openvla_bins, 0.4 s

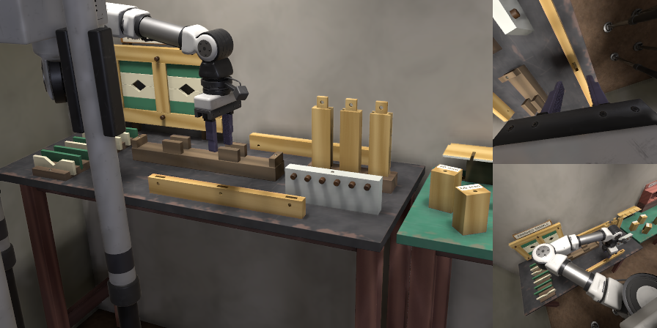R -59 -49 1422, 5 93 37, -60 32 -74, 44. Base. Camera 630, -4 -93 -37

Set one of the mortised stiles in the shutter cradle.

129 156 140 126 98 116 102 128 128 128
